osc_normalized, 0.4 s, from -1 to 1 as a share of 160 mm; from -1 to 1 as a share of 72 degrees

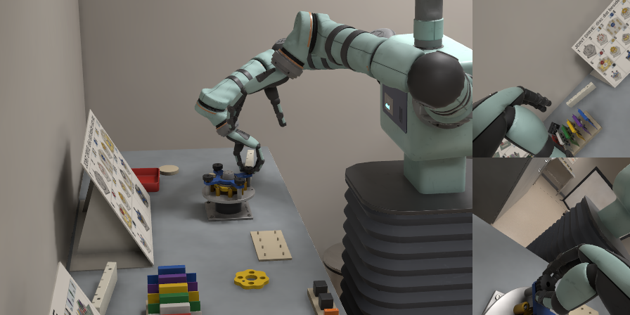R 388 -278 115, 0 1 -100, -95 30 0, 19, tips 12 24 104, 19 55 105, 4 56 105. L 437 239 404, 0 0 -100, -100 0 0, 81, tips 13 10 103, 18 -89 104, 3 -90 105. Base. Camera 643 1691 859, -11 -93 -34, -99 11 0

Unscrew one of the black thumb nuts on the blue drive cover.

[-0.005, 0.002, -0.001, 0.000, -0.003, 0.636, 0.88, -0.005, -0.044, 0.023, 0.001, 0.029, 0.012, -0.003, 0.018, 0.007, -0.001, 0.002, 0.000, 0.000, 0.000, 0.000, -1.00, 0.000, 0.000, 0.000, 0.000, 0.000, 0.000, 0.000, 0.000, 0.000, 0.000, 0.000, 0.000]
